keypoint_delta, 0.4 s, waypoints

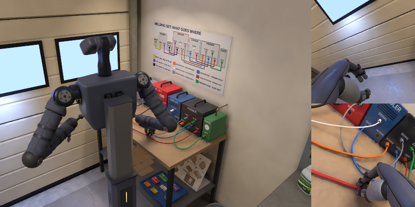R -21 1098 1669, -3 100 3, 76 0 65, 3, tips 16 36 126, 26 52 126, 8 55 127, -10 43 56, -22 42 51. L -557 952 1375, 0 98 19, 88 9 -46, 23, tips 15 -28 124, 23 -66 125, 6 -66 125, -10 -40 66, -21 -39 59. Base. Camera 1938, 1 44 90, 100 -3 0

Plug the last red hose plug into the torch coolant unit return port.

R500506500504501503497501497t501524491i496489495m498487493r500500500l500500500 L500500500504500499495500503t500500500i500500500m501500501r500500500l500500498 B500500500
